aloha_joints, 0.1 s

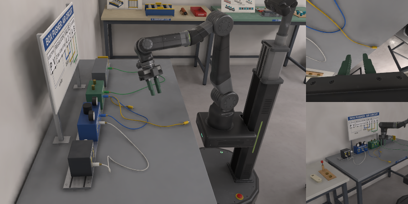R joints -14 21 73 27 97 -112, 460 142 157, -28 39 -88, -81 -59 0, 29. Torso joints 278. Base. Camera 559 1241 791, -7 -84 -53, -100 6 3
[-0.245, 0.368, 1.273, 0.463, 1.686, -1.949, 0.26, 0.278, 0.000, 0.000, 0.000]

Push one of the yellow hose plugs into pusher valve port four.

[-0.283, 0.379, 1.273, 0.449, 1.737, -2.058, 0.26, 0.278, 0.000, 0.000, 0.000]
